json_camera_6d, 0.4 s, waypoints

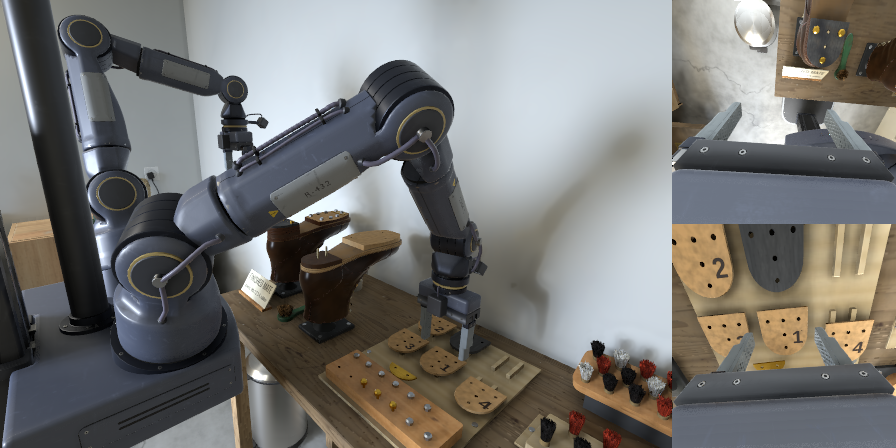R 218 239 711, 0 96 27, 62 21 -76, 79. L -269 -132 977, 0 96 27, 63 20 -75, 110. Base. Camera 473, 0 -96 -27
{"right": {"position": [0.218, 0.239, 0.711], "rotation": [0.788, -0.164, 0.593, 0.615, 0.211, -0.760], "gripper": 0.079}, "left": {"position": [-0.269, -0.132, 0.977], "rotation": [0.776, -0.169, 0.607, 0.630, 0.204, -0.749], "gripper": 0.110}, "base": [0.000, 0.000, 0.000]}

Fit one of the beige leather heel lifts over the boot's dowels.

{"right": {"position": [0.217, 0.269, 0.720], "rotation": [0.782, -0.173, 0.599, 0.623, 0.208, -0.754], "gripper": 0.079}, "left": {"position": [-0.269, -0.132, 0.977], "rotation": [0.776, -0.169, 0.607, 0.630, 0.204, -0.749], "gripper": 0.110}, "base": [0.000, 0.000, 0.000]}
